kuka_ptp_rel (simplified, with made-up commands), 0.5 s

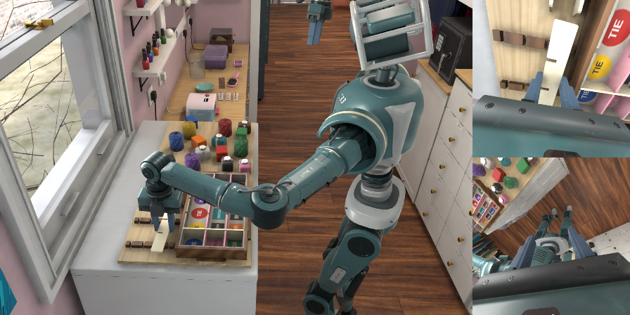R joints 156 51 -110 103 -35 102 -122, 308 -199 385, 1 23 -97, -1 -97 -23, 61. L joints 67 72 -59 74 -99 95 111, 457 539 49, 1 0 -100, -93 -37 -1, 31. Torso joints 490. Base. Camera -104 1172 843, 38 -73 -56, -89 -47 0

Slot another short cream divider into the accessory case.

R: PTP_REL {A1 -10.76, A2 4.49, A3 0.94, A4 10.37, A5 0.13, A6 -25.45, A7 0.12}
R: GRIP(33.8)
L: PTP_REL {A1 11.17, A2 -2.32, A3 3.62, A4 1.19, A5 -0.96, A6 15.07, A7 -0.46}
L: GRIP(23.0)
